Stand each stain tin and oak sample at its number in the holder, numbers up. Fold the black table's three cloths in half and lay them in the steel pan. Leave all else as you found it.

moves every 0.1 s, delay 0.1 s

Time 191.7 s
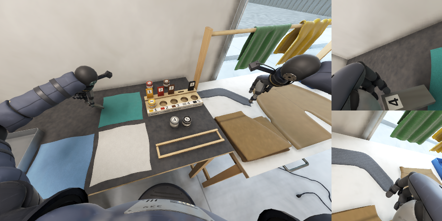C550 R603590351499600500543500590038t515510624i515583626m506544574r490540566l478539560e632534258 L396606357480597484577506437025t515485625i515434626m507456567r490458560l478460555e374566286 E505550

L504499499496511503500
L505499499496511503500
L505498499496511502500
L504498499496511502500
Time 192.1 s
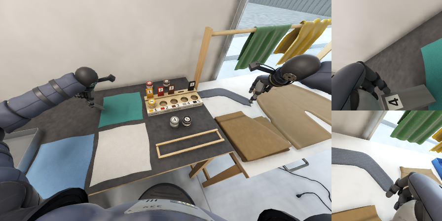C550 R603590351499600500543500590038t515510624i515583626m506544574r490540566l478539560e632534258 L398605357472594482565504424025t515485625i515434626m507456567r490458560l478460555e374565285 E505550

L504498499496511502500
L504498499496511503500
L505498499496511503500
L507499499497511504500
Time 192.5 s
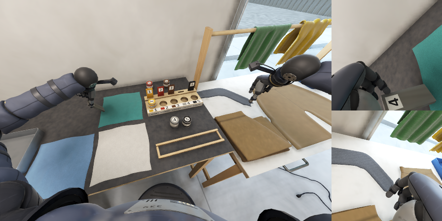C550 R603590351499600500543500590038t515510624i515583626m506544574r490540566l478539560e632534258 L399604356465592481551501414025t515485625i515434626m507456567r490458560l478460555e374564285 E505550

L508499500499511505500
L509499500500511505500
L510498500500511505500
L510499499499511505500
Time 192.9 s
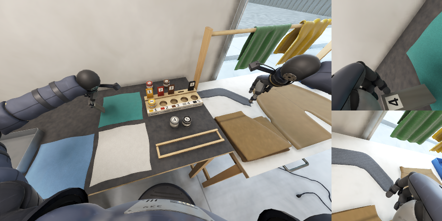C550 R603590351499600500543500590038t515510624i515583626m506544574r490540566l478539560e632534258 L403604356456589486536503407025t515485625i515434626m507456567r490458560l478460555e374564285 E505550

L510499500499512505500
L510499500500511505500
L510498500500511506500
L510499499500511506500
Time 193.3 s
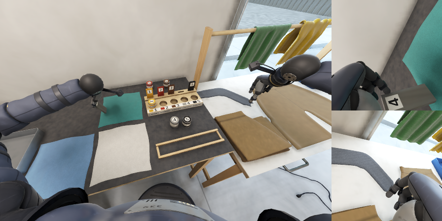C550 R603590351499600500543500590038t515510624i515583626m506544574r490540566l478539560e632534258 L407603357447585494519505402025t515485625i515434626m507456567r490458560l478460555e374565285 E505550

L510499500500511505500
L510499500499511505500
L509499499499511505500
L509499499500511505500
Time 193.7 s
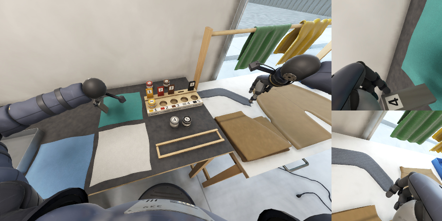C550 R603590351499600500543500590038t515510624i515583626m506544574r490540566l478539560e632534258 L411602357440580503501505400025t515485625i515434626m507456567r490458560l478460555e374565285 E505550

L509499499500511506500e498496499
L510499500500511506500t499495499m500500501r500501500
L510498500500511505500
L509499500499512505500
